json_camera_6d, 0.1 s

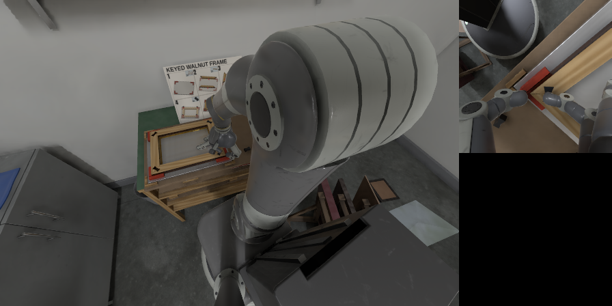R -27 3 728, 0 56 83, -89 -39 25, 24, tips 0 -25 158, 30 122 159, 0 22 160, -30 119 162. Base. Head -29 56. Camera 663, 0 -56 -83
{"arm": {"position": [-0.027, 0.003, 0.728], "rotation": [-0.464, 0.736, -0.494, -0.886, -0.387, 0.255], "gripper": 0.024, "thumb": [0.000, -0.025, 0.158], "index": [0.030, 0.122, 0.159], "middle": [0.000, 0.022, 0.160], "ring": [-0.030, 0.119, 0.162]}, "base": [0.000, 0.000, 0.000], "head": [-0.511, 0.971]}

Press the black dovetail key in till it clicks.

{"arm": {"position": [-0.027, 0.010, 0.738], "rotation": [-0.464, 0.736, -0.494, -0.886, -0.387, 0.257], "gripper": 0.024, "thumb": [0.000, -0.025, 0.158], "index": [0.030, 0.126, 0.156], "middle": [0.000, 0.022, 0.160], "ring": [-0.030, 0.122, 0.159]}, "base": [0.000, 0.000, 0.000], "head": [-0.510, 0.969]}
